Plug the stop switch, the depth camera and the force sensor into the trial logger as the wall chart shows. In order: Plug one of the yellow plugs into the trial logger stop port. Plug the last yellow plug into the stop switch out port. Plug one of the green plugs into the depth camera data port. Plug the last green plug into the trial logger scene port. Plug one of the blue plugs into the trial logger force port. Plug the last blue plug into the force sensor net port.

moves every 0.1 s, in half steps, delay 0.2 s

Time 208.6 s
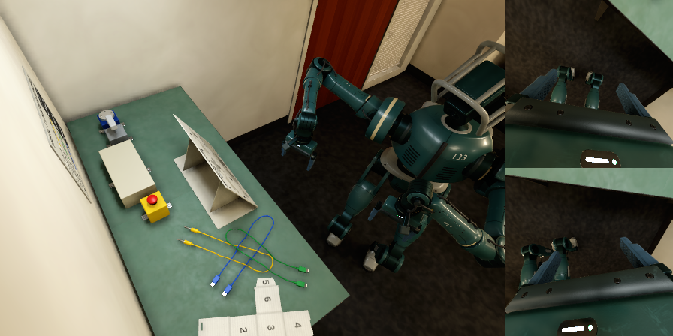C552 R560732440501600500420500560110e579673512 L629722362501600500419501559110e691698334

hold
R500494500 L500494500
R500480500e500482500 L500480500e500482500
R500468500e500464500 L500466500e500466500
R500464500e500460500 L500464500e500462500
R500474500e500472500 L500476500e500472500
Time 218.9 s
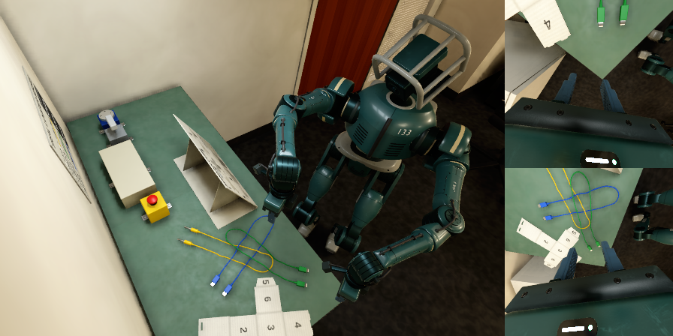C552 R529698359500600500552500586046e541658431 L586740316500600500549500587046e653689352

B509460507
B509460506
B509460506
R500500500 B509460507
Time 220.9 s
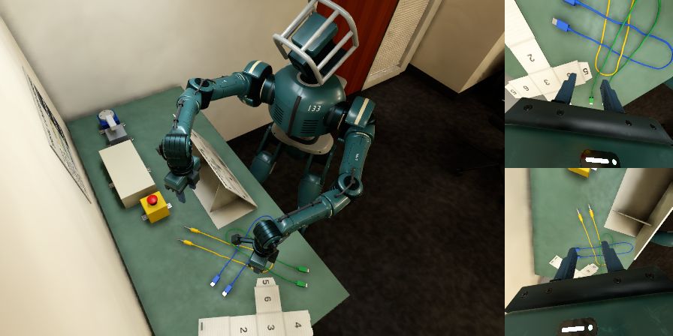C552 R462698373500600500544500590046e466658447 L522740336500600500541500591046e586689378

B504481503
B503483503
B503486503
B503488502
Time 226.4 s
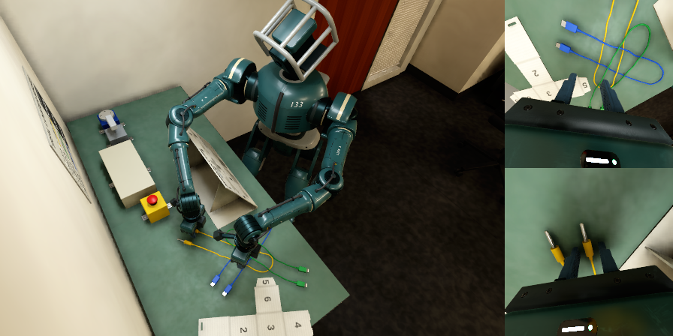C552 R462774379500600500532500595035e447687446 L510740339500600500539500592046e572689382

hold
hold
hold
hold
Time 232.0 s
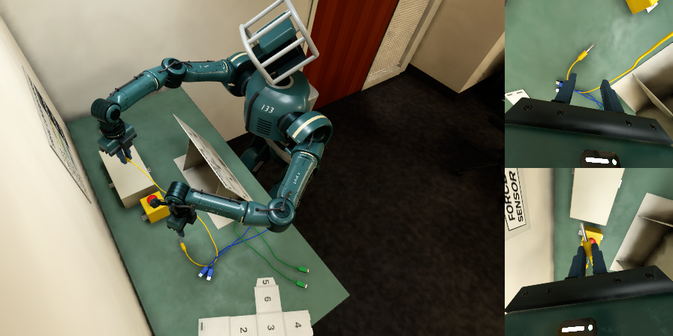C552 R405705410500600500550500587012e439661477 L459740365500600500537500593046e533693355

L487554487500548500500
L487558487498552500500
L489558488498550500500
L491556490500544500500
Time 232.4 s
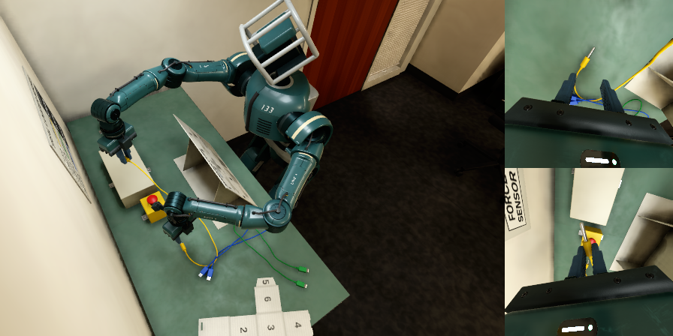C552 R405705410500600500550501587012e439661477 L456751362500600500564500577046e531696356

L494552493500534500500
L497546497498520502500
L500538498
L500522500500500500500
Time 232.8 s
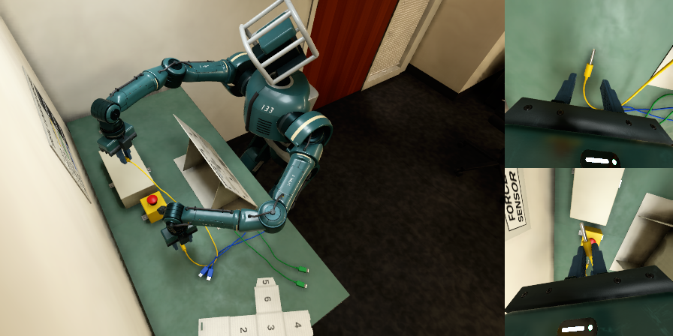C552 R405705410500600500550500587012e439661477 L455763361500600500583499555046e529701359

hold
hold
hold
hold
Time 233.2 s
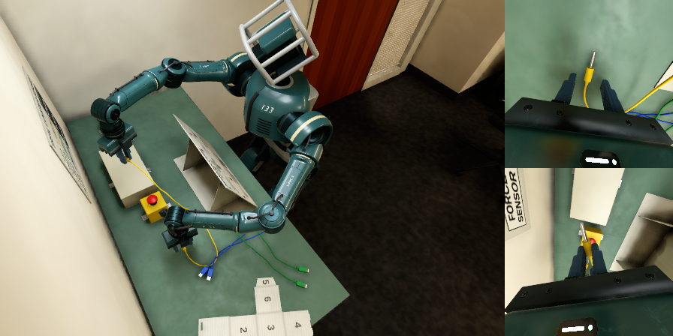C552 R405705410500600500550500587012e439661477 L455767361500600500584500554046e529704359

L500502500500500500496
L498506500
L498510500500500500496
L498510500
L498508500500500500497
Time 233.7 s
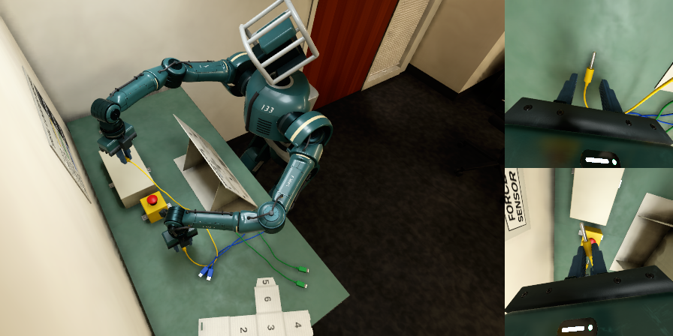C552 R405705410500600500550500587012e439661477 L454768361500600500584500554038e529704359

L496508501
L498510500
L500510500
L500510498
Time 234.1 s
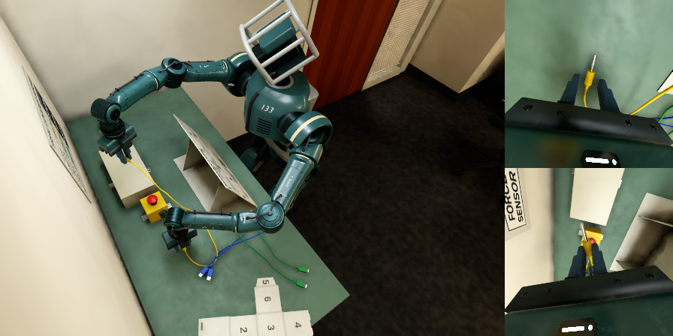C552 R405705410500600500550500587012e439661477 L454770361500600500584500554035e528705360

L498510500
L500510500500498500500e500498500
L500510500
L500508498
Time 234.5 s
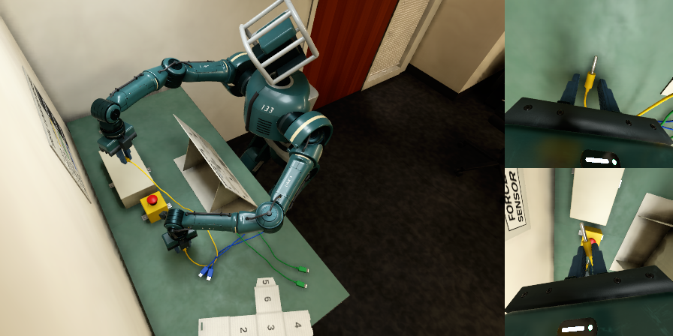C552 R405705410500600500550500587012e439661477 L454772361500600500584500554035e528706360

L500508500
L500500500
hold
hold
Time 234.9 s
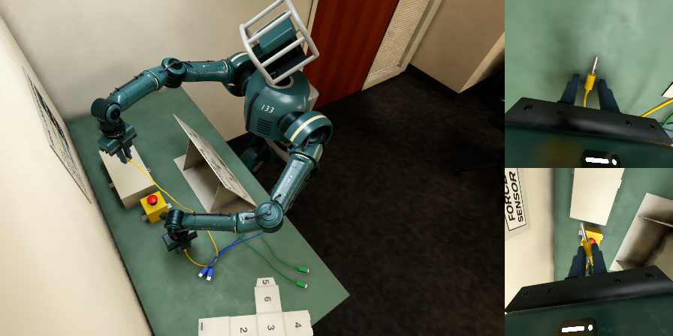C552 R405705411500600500550501587012e439661477 L454773361500600500583500555035e527706361

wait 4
L500498500500500500465
hold
hold
hold
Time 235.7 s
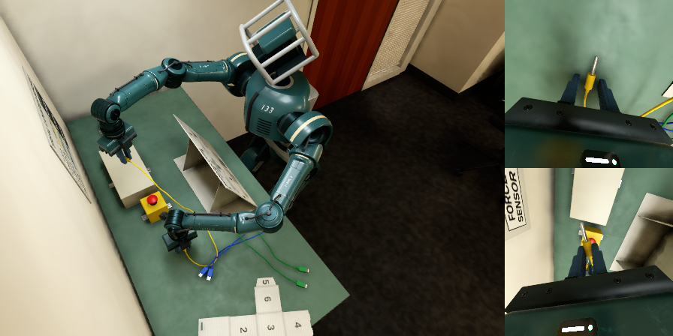C552 R405705410500600500550500587012e439661477 L454773361500600500583500555030e528706360

hold
hold
hold
hold
R498500500 L500486500500492500500
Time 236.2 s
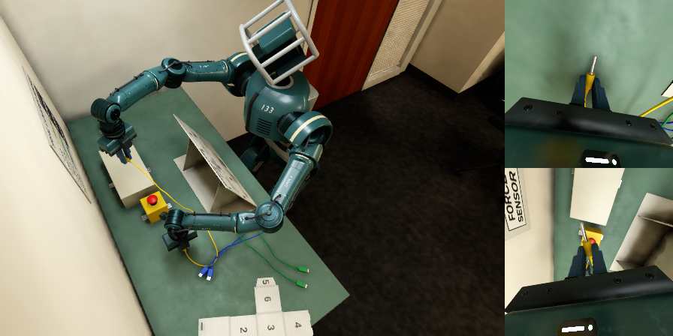C552 R405705410500600500550500587012e439661477 L454773361500600500583500555013e528706360

R495498503500498502500 L497472497500480502500
R491496506503496505500 L491462490502466502500
R489496507504494507500 L488460482502456502500
R487496505503494505500 L485470473505450505500
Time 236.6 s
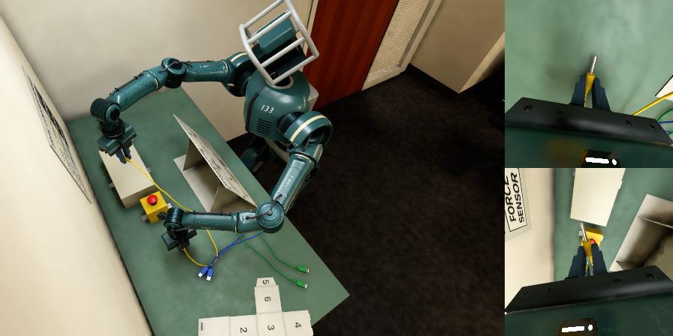C552 R404705411499600500549501587012e439661477 L453769360499600500577500563013e528705360

R485496507503494505500 L486482464506446507500
R487496507504494507500 L485488460506444509500
R487496507504494507500 L483488461504446509500
R487496507504494507500 L483488461502446510500
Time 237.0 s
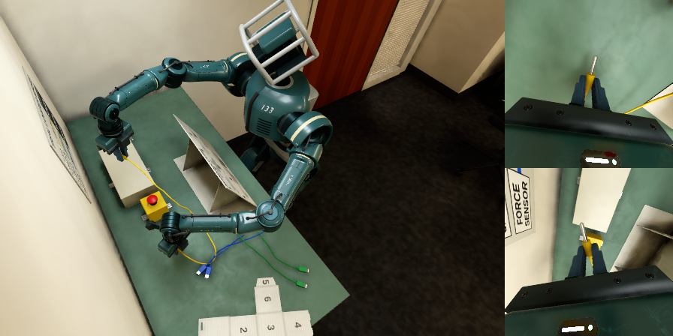C552 R402704412494600503545500589012e440660477 L450763354495600503547500588013e527703360

R485496506504494507500 L483488461502446510500e500490498
R485496506503494505500 L484488458500446510500
R487496507503496505500 L486484456500446510500
R487496507502496508500 L492484455500444510500
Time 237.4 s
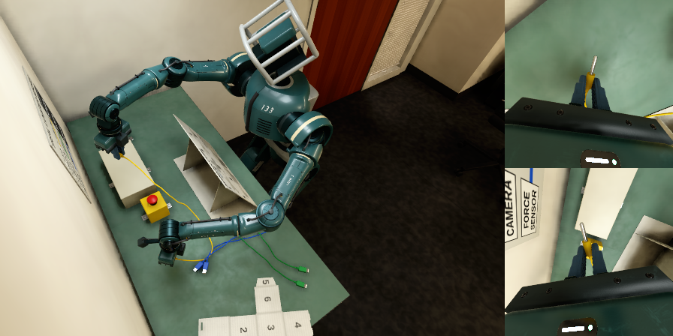C552 R398703414488599505541500591012e440660477 L446760345487599501508500600013e527702360

R485494507502494508500 L497482451498444511500
R487494507504494507500 L506478445496446509500
R485494506504494507500 L513476442495446507500
R487496505501494506500 L519474440495446507500
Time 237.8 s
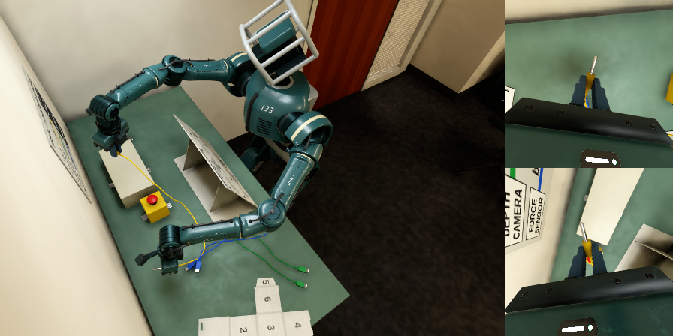C552 R396702415483598507537500593012e439659478 L445757335480598493467500594013e528701359

R487496507501494506500 L525472437495446507500
R485496507502494508500 L528470436495446507500
R485496507504494507500 L530472436495448505500e508478492
R487496507504496507500 L533474437495450503500
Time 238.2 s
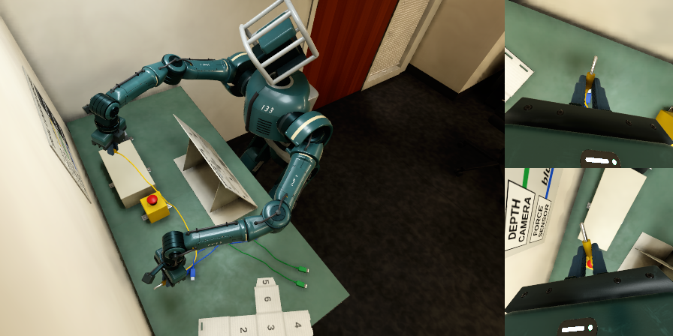C552 R393701417478597507533500594012e439658479 L449751321480596482432500573013e531699357

R489494505501496506500 L528474442495454503500
R489496505501496506500 L524478451495460503500
R491496504501496504500 L520480461494466501500
R495498503501496504500 L516486470496476501500
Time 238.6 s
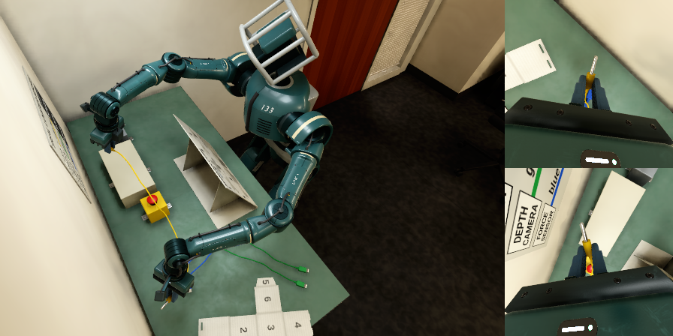C552 R390700418473596508530500596012e439657480 L456745308486595472410499544013e532695356

R496498501 L512490479498484500500
L508494488498490500500
hold
L500500500
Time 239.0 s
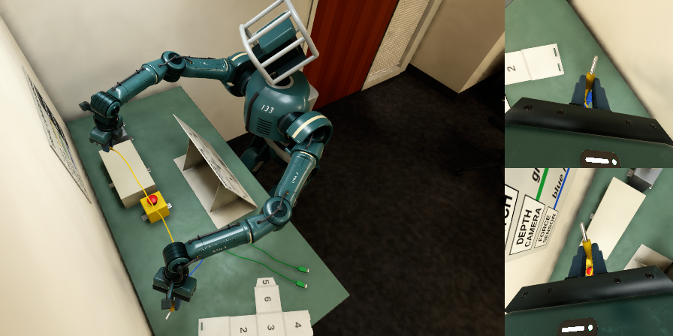C552 R388700418470595508528500596012e438657481 L459742302490594467404500528013e530693356

hold
hold
R501494504 L504488499502500500500
R501486506500500498500 L509474496504500499500
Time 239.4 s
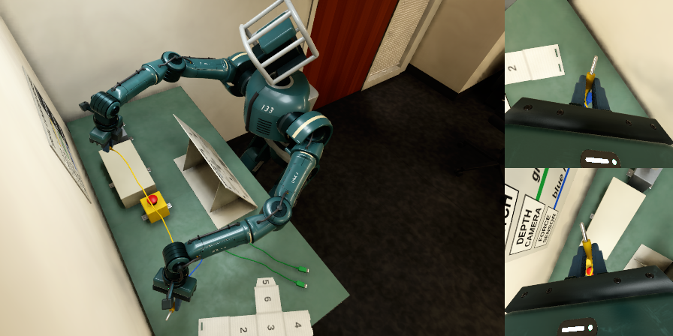C552 R389700418470595508528500596012e438657481 L459742302490594467404500528013e530693356

R504478509 L515458493504498499500
R508476508499500496500 L521448493506498499500
R509472512499500494500 L523438493506498499500
R509472512499500494500 L523436493507498496500
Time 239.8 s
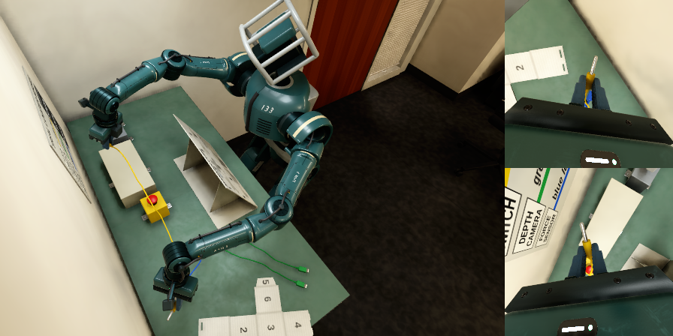C552 R389697420471596508528500596012e438656482 L461736301491595469404499527013e531691356

R511472514499500494500 L525438492507498496500
R516474515499498494500e500478518 L526438496508498498500
R518478516499498494500 L531438499506498499500
R522480517499500494500 L533438503507500496500
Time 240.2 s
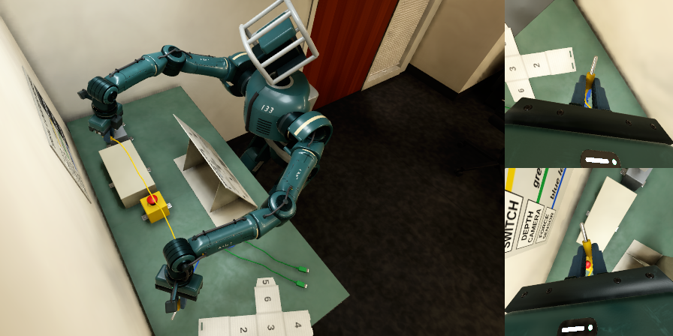C552 R391691423476597507528500596012e438653484 L467722300493596474403500525013e531684356

R525484519498500492500 L536442506507500496500
R524486517498498492500 L537444510508498498500
R527488518498498492500 L540444511510498498500e524470497
R529488518498498490500 L540446515510500498500e523470495
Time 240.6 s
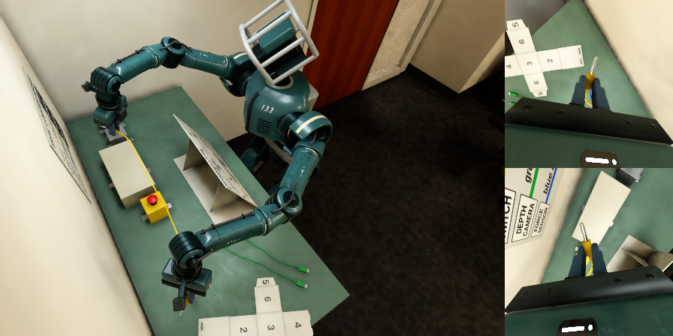C552 R396687426480598505527500596012e437649490 L474709301495598479403500525013e534678355

R529490518498498490500 L541448519510500498500e528476496
R529492518498498492500 L543450519510500498500
R526492517498498492500 L543452519509500496500
R526492517498498492500 L541454519507500496500
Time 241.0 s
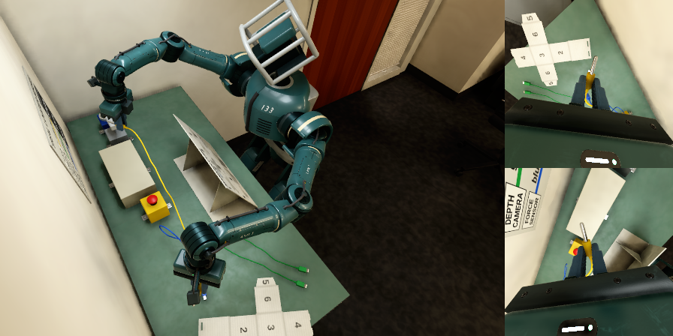C552 R402685430487599503525500597012e436647496 L483698304496599486403499524013e540672353

R522494514499500494500 L532462515508500498500
R519496512501500496500 L527468512506500499500
R514496509501498496500 L521476510504500499500e516480500
R510498506499498496500 L514482507504500499500e515478503
